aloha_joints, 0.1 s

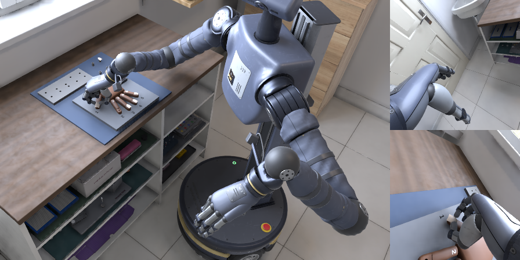R joints 34 30 -32 111 14 -95 49, 569 -217 35, 5 -2 -100, 96 -27 5, 4, tips 18 32 107, 19 58 107, 7 45 64, -10 42 57, -21 41 52. L joints -27 67 67 127 83 -97 15, 350 458 232, 0 0 -100, -100 0 0, 96, tips 15 12 123, 21 -106 124, 4 -106 125, -13 -107 122, -28 -104 102. Torso joints 578. Base. Camera 622 866 1032, -27 -63 -73, -95 31 8
[-0.467, 1.172, 1.174, 2.213, 1.450, -1.697, 0.270, 1.00, 0.015, 0.012, 0.123, 0.021, -0.106, 0.124, 0.004, -0.106, 0.125, -0.013, -0.107, 0.122, -0.028, -0.104, 0.102, 0.587, 0.527, -0.561, 1.931, 0.243, -1.664, 0.857, 0.04, 0.018, 0.032, 0.107, 0.019, 0.058, 0.107, 0.007, 0.045, 0.064, -0.010, 0.042, 0.057, -0.021, 0.041, 0.052, 0.578, 0.000, 0.000, 0.000]

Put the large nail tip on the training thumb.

[-0.467, 1.172, 1.174, 2.213, 1.450, -1.697, 0.270, 1.00, 0.015, 0.012, 0.123, 0.021, -0.106, 0.124, 0.004, -0.106, 0.125, -0.013, -0.107, 0.122, -0.028, -0.104, 0.102, 0.585, 0.528, -0.561, 1.929, 0.243, -1.660, 0.857, 0.10, 0.018, 0.027, 0.108, 0.019, 0.062, 0.107, 0.007, 0.045, 0.064, -0.010, 0.042, 0.058, -0.021, 0.041, 0.053, 0.578, 0.000, 0.000, 0.000]
